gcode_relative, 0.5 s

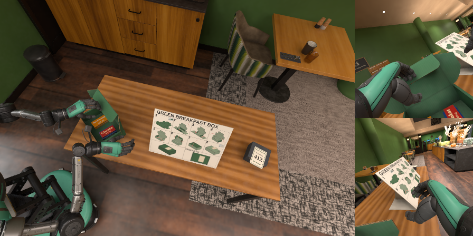R 651 -228 192, 76 16 -63, 34 -92 18, 48, tips 15 15 124, 21 79 126, 4 78 125, -13 79 122, -27 81 109. L 625 12 187, 64 -25 -73, -73 10 -68, 46, tips 15 -15 124, 21 -77 125, 4 -75 125, -12 -80 122, -27 -81 109. Base. Camera 543 -604 1065, 39 29 -87, 71 -69 9

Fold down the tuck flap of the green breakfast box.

T1 G91 G1 X0.0 Y0.0 Z0.0 A0.0 B0.0 C0.0 S48.1
T2 G91 G1 X-26.2 Y5.2 Z65.6 A-0.8 B0.6 C0.0 S47.9
T2 M100 (middle) 0.0 -2.4 0.2
T2 M100 (ring) 0.0 0.3 -0.9
